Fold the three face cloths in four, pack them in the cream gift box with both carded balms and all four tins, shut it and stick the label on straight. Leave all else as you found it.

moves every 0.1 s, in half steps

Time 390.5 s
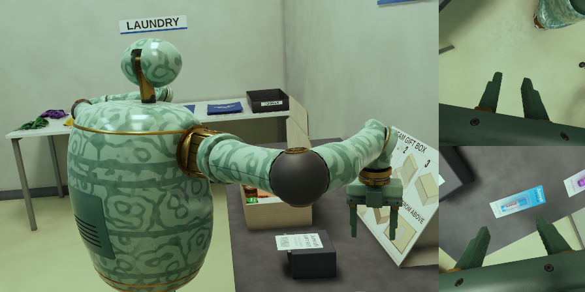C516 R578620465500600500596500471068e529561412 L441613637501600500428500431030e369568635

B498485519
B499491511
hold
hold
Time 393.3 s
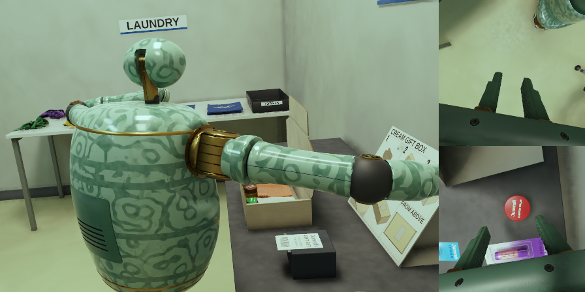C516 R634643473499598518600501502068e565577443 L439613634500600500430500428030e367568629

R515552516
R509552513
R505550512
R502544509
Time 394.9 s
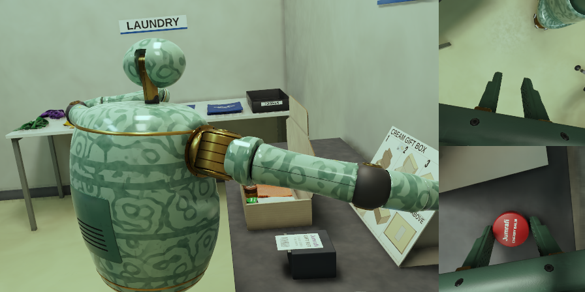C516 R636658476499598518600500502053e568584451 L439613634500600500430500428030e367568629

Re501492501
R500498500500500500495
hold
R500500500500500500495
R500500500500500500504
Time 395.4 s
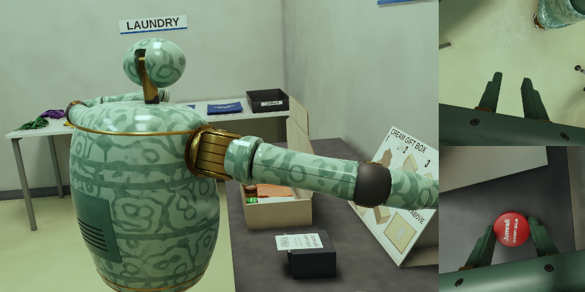C516 R636658476499598517600500502048e569583451 L439613634500600500430500428030e367568629

hold
hold
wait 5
R497472494
R495446488
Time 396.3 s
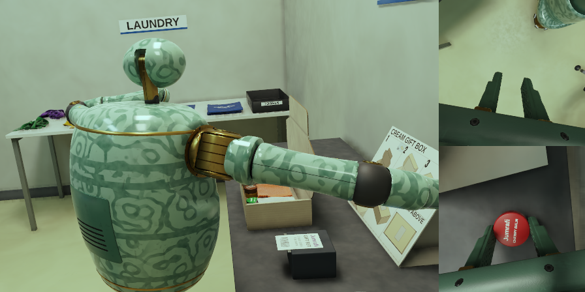C516 R636656476499598517600500502048e568582450 L439613634500600500430500428030e367568629

R491434484
R488436484499502499500
R484438482499504499500
R474438481499506501500
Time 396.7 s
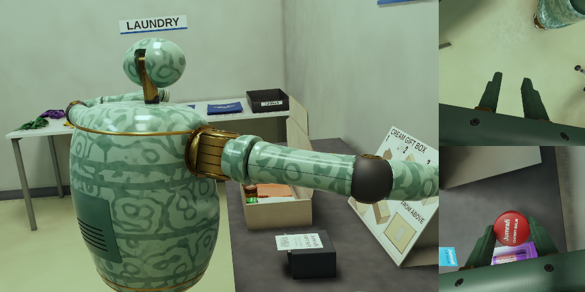C516 R634643473501599517600499501048e565576442 L439613634500600500430500428030e367568629

R460438477497508503500
R450442478496508501500
R443456482494510503500
R437468487496512504500
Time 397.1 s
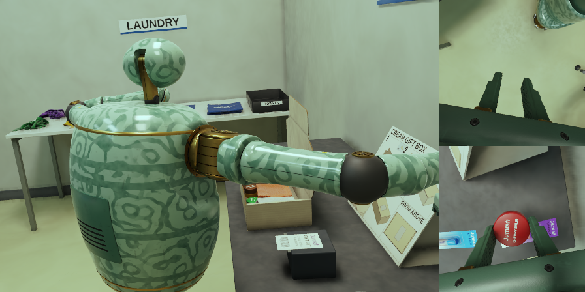C516 R624631468501599514600500494048e558571430 L439613634500600500430500428030e367568629

R429480494494516503500
R419488498493520504500
R409494502491522502500
R401494504491522502500e454488458
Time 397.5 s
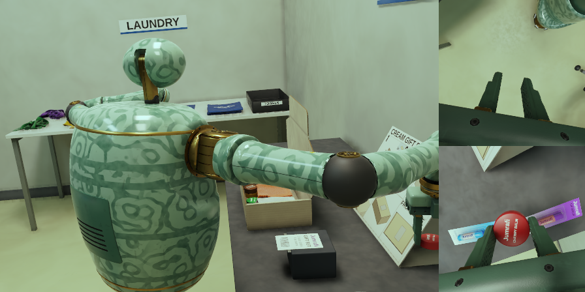C516 R608628468502600508598500481048e548567420 L439613634500600500430500428030e367568629

R395494507490524504500e455490463
R395496510491524505500
R399498514493524504500
R406500522493526504500
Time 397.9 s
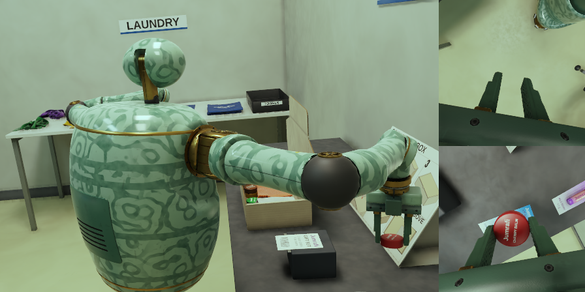C516 R587627470502600502593499464048e539565413 L439613634500600500430500428030e367568629

R412500537494528503500
R417500555497526503500
R422500575501526501500e532510523
R428502588501526501500
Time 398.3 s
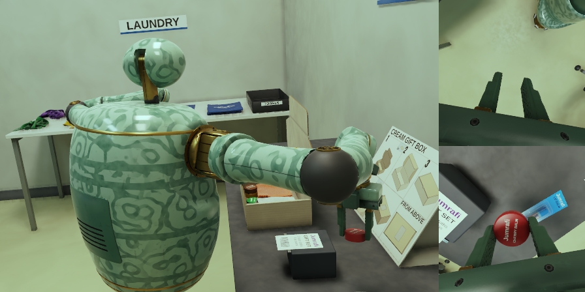C516 R569627481501600499585499447048e541563415 L439613634500600500430500428030e367568629

R437502594501526501500
R445500594501524501500
R454500594500520500500
R459500597500518500500
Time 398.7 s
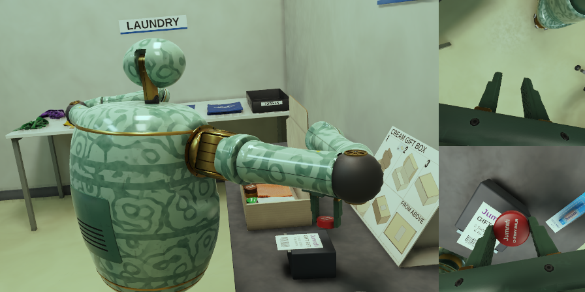C516 R558627501501600499574499433048e557570429 L439613634500600500430500428030e367568629

R461500596501518501500
R461500588503518500500e552528601
R456500576501520499500e541520598
R449498566501524499500e533514592
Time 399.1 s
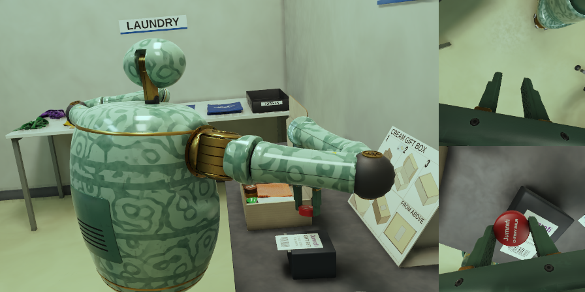C516 R549627520501600499565499424048e569578450 L439613634500600500430500428030e367568629

R442498556501526501500
R440500550500526500500
R443500550500524500500
R448498550503524500500
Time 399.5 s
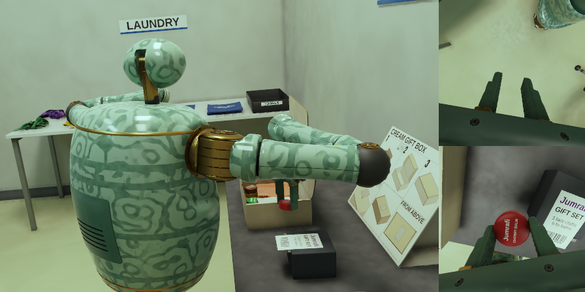C516 R537627531501600499550499413048e574579470 L439613634500600500430500428030e367568629

R457498553501520499500
R462500556502518496500
R468500560502516496500
R471500560502516496500e488498579
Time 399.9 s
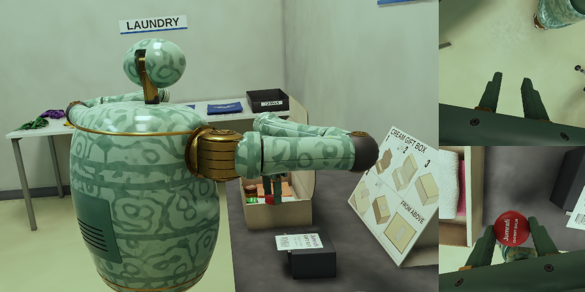C516 R529627543503600499537498407048e574577488 L439613634500600500430500428030e367568629

R472500561502516496500e486500576
R475500561503514494500
R476500563503514494500
R481500559502514496500
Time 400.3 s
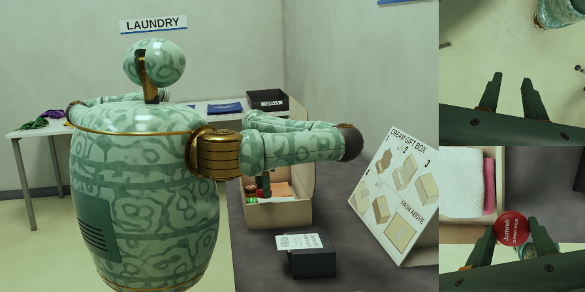C516 R523627557506600499526498404048e570576504 L439613634500600500430500428030e367568629

R489500538
hold
hold
hold
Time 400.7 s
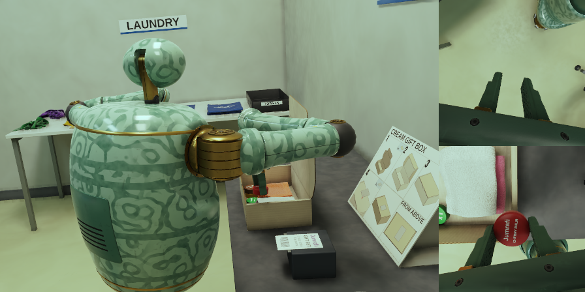C516 R522628561507600499523498403048e568575509 L439613634500600500430500428030e367568629

hold
hold
R495500524501504499500
R491500552502508496500
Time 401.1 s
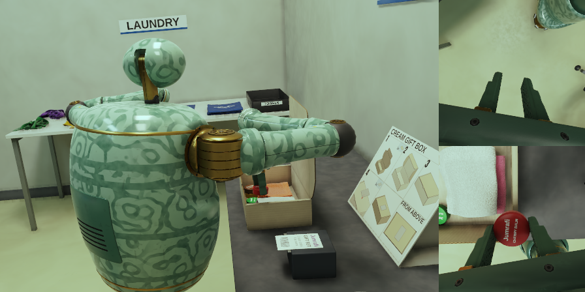C516 R522628563507600500522498402048e568575510 L439613634500600500430500428030e367568629

R487500572503510494500
R487502577503510494500e463486564
R488504582503510494500e459486562
R489504586503512492500e452494566
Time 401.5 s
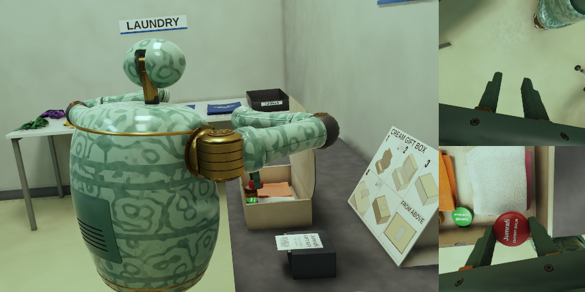C516 R519628579511599499514498401048e560572524 L439613634500600500430500428030e367568629

R491506587505512493500
R494512585505512493500
R497520579503510494500
R496528569504508496500
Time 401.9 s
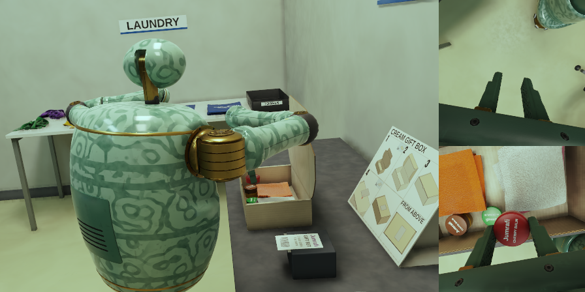C516 R518631597516599499506498400048e549574536 L439613634500600500430500428030e367568629

R498534559504506496500
R499536550503506497500
R500524530
hold
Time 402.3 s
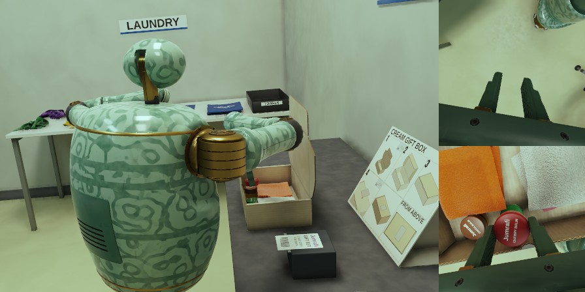C516 R518638607517598500501500400048e541579542 L439613634500600500430500428030e367568629

hold
hold
R497516500
R497532500
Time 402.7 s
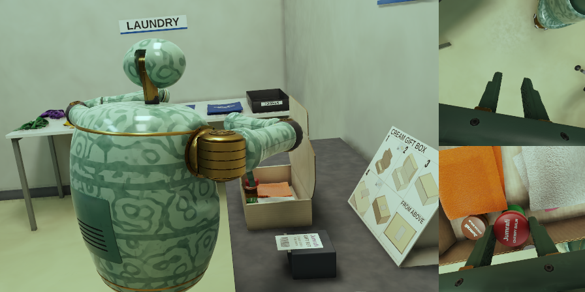C516 R518639607517598500501500400048e541580542 L439613634501600500430500428030e367568629

R499540499
R499540499
R499540499
R499536499
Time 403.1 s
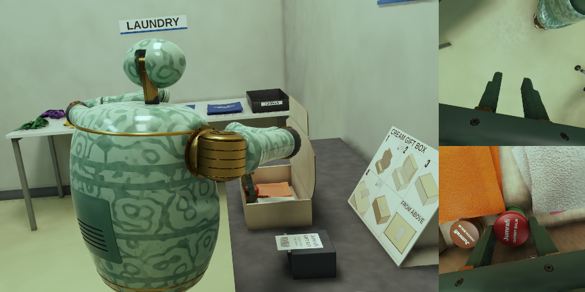C516 R517647607518598500501500400048e540585542 L439613634501600500430500428030e367568629

R499522499
hold
hold
hold
R501500499
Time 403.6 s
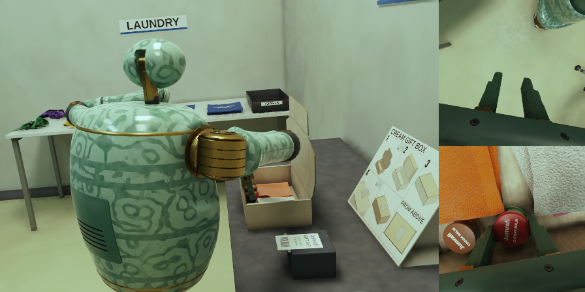C516 R517650607518598501502500400048e539587542 L439613634501600500430500428030e367568629

R501502499
hold
R500504500
R499504499
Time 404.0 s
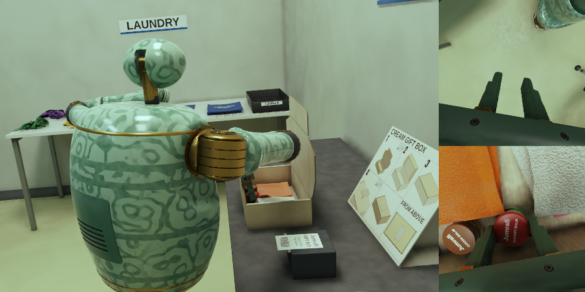C516 R517651607517598500502500400048e539587542 L439613634501600500430500428030e367568629

R499504499
R501504499
R501506499
R500506500
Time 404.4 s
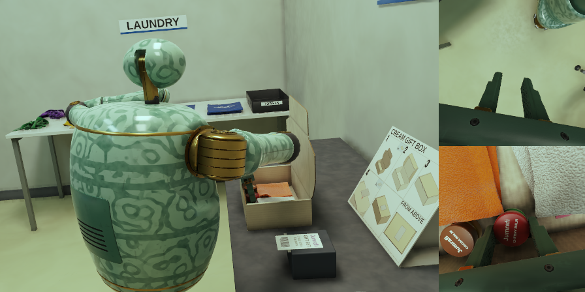C516 R518652607518598501502500400048e539588542 L439613634501600500430500428030e367568629

R499498499
hold
hold
hold
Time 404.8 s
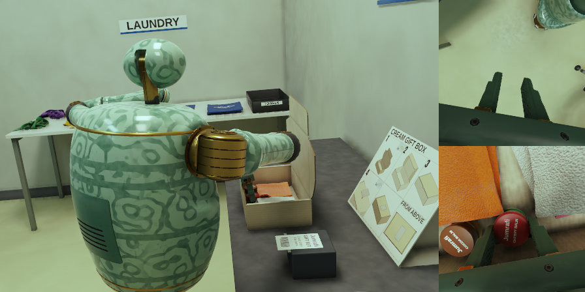C516 R517652607518598500502500400048e539588542 L439613634501600500430500428030e367568629

hold
hold
R500500500500498500510
hold
hold
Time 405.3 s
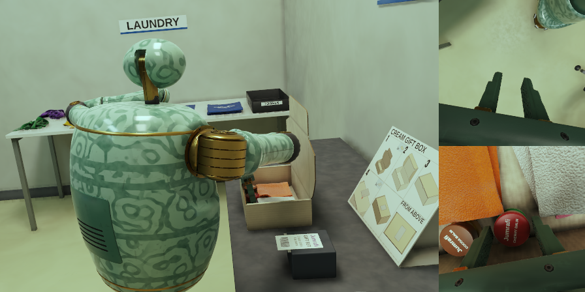C516 R517652607518598501502500400058e539588542 L439613634501600500430500428030e367568629

hold
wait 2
R499480499
R499460499499502501500
R500446500
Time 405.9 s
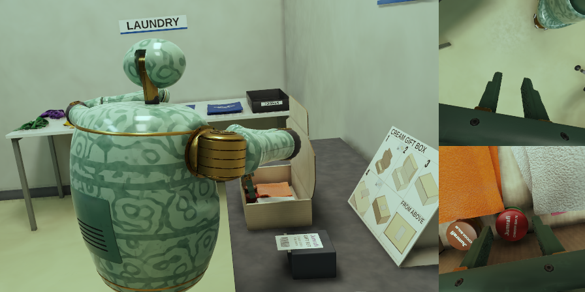C516 R517647607517599500502500400058e540585542 L439613634501600500430500428030e367568629

R500440500500500503495
R502436496500498506500
R505438493500496511497
R507446490500496511500
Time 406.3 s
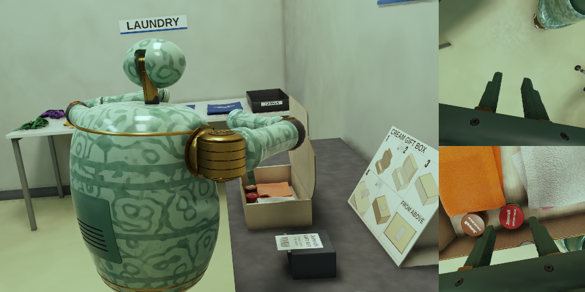C516 R518634606511599500504500400050e543578541 L439613634501600500430500428030e367568629

R509456489498496510500
R506474492
hold
hold
hold
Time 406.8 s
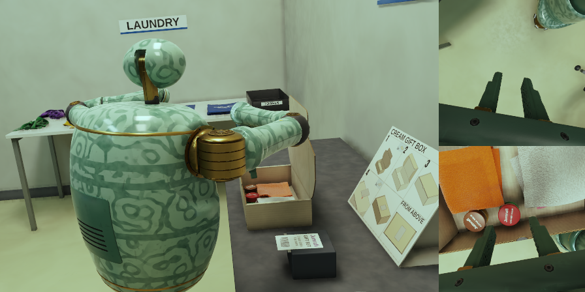C516 R519630605508600500505499400050e545575539 L439613634501600500430500428030e367568629

hold
hold
R499500499
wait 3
R500498470501498501500
R500496441500494503500
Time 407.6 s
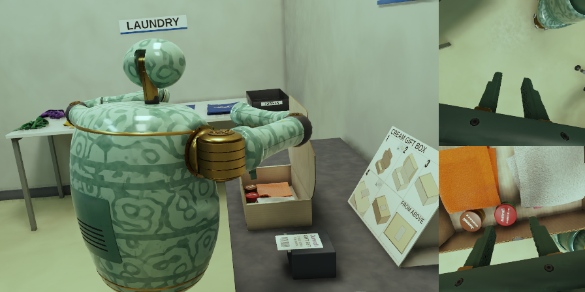C516 R519630601508600500506500400050e547575538 L439614634501600500430500428030e367568629

R503494427498492504500
R503494427498492504497
R505494425498492504500e546504447
R505494425498492504500
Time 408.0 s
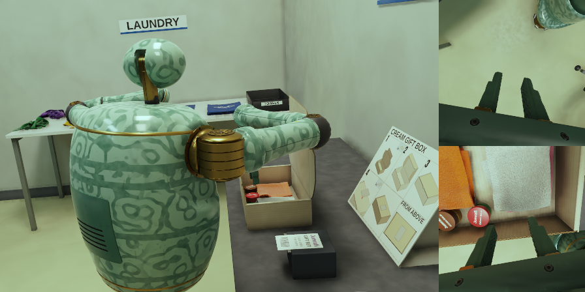C516 R519629586505600501512500401047e557574528 L439613634501600500430500428030e367568629

R505496422500490506500
R505496420500490506500
R506496418498490504500
R508496417497490506497
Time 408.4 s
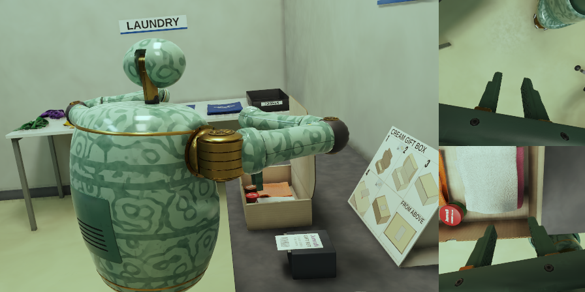C516 R520628570502600501519501402047e565574515 L439613634501600500430500428030e367568629

R511496414497490506500e533504429
R514498411497490503500e530506426
R524498408499488501500e528504415
R534496407499486501500e524502405
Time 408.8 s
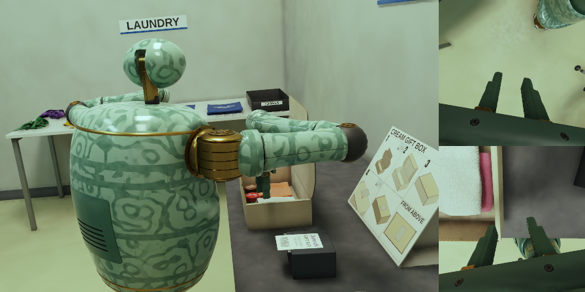C516 R524627551499600501527501404044e572575499 L439613634501600500430500428030e367568629

R545496407497486500500e520502392
R552498409499486499500
R560500412499486499500
R567500416499486501500
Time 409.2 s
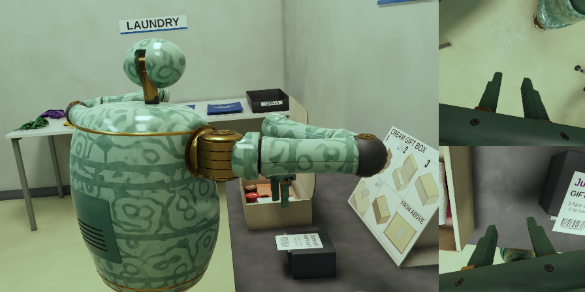C516 R536627533500600501537501407044e574576474 L439613634501600500430500428030e367568629

R577500421499488501500
R581500423499490499500
R574500415
R561498406499500499500
